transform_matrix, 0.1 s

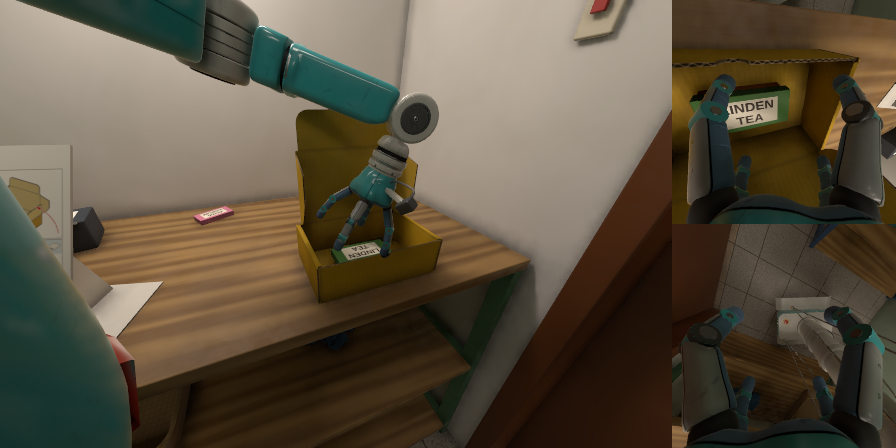R 267 -252 995, -10 -6 -99, -70 72 3, 109, tips 0 -61 123, 61 0 123, 0 61 123, -62 0 123. L 440 299 944, -28 28 -92, -92 -37 16, 126, tips 0 71 123, 71 0 123, 0 -70 123, -71 0 123. Base. Head 43 27. Camera 143 63 1156, 65 61 -46, 68 -73 0
right matrix: -0.709 -0.698 -0.103 0.267 -0.696 0.716 -0.060 -0.252 0.115 0.029 -0.993 0.995; gripper: 0.109; thumb: 0.000 -0.061 0.123; index: 0.061 0.000 0.123; middle: 0.000 0.061 0.123; ring: -0.062 0.000 0.123
left matrix: 0.291 -0.916 -0.276 0.440 -0.889 -0.366 0.277 0.299 -0.354 0.165 -0.920 0.944; gripper: 0.126; thumb: 0.000 0.071 0.123; index: 0.071 0.000 0.123; middle: 0.000 -0.070 0.123; ring: -0.071 0.000 0.123
base: 0.000 0.000 0.000
head: 0.753 0.477

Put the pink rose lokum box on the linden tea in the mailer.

right matrix: -0.709 -0.698 -0.103 0.266 -0.696 0.716 -0.060 -0.252 0.115 0.029 -0.993 0.995
left matrix: 0.303 -0.921 -0.244 0.427 -0.897 -0.362 0.253 0.290 -0.321 0.142 -0.936 0.977; index: 0.071 0.000 0.124; middle: 0.000 -0.070 0.124; ring: -0.070 0.000 0.123
head: 0.750 0.477
